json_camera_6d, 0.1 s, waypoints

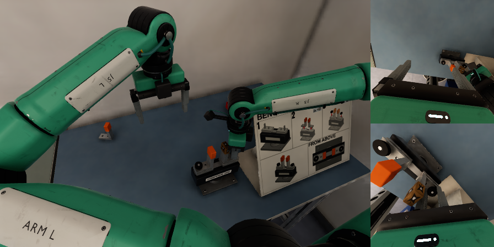R 168 97 651, 9 72 69, 23 -69 69, 25. L -58 -30 507, 2 72 70, 93 -26 24, 110. Base. Camera 648, -2 -72 -70
{"right": {"position": [0.168, 0.097, 0.651], "rotation": [-0.971, -0.095, 0.221, 0.225, -0.685, 0.693], "gripper": 0.025}, "left": {"position": [-0.058, -0.030, 0.507], "rotation": [-0.359, -0.644, 0.676, 0.933, -0.265, 0.243], "gripper": 0.110}, "base": [0.000, 0.000, 0.000]}

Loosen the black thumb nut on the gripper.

{"right": {"position": [0.168, 0.098, 0.650], "rotation": [-0.996, 0.085, 0.036, -0.034, -0.699, 0.714], "gripper": 0.000}, "left": {"position": [-0.059, -0.029, 0.507], "rotation": [-0.359, -0.644, 0.676, 0.933, -0.265, 0.243], "gripper": 0.110}, "base": [0.000, 0.000, 0.000]}
